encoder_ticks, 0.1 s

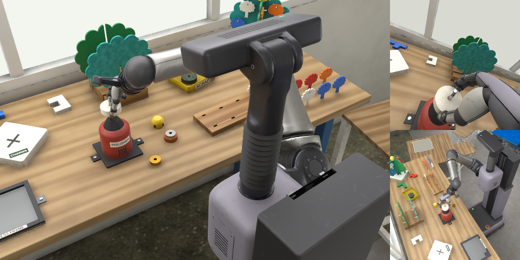R joints 133 20 70 99 -93 -70 115, 525 64 159, 19 36 -92, 88 -47 0, 45, tips 12 9 104, 20 66 105, 5 67 105, -8 36 47. Torso joints 604. Base. Camera -339 426 853, 61 -45 -65, -59 -81 0
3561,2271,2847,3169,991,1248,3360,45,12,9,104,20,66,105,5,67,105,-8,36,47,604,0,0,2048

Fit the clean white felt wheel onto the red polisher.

3555,2270,2836,3182,978,1259,3376,30,13,24,103,19,58,104,5,61,104,-8,35,47,604,0,0,2048
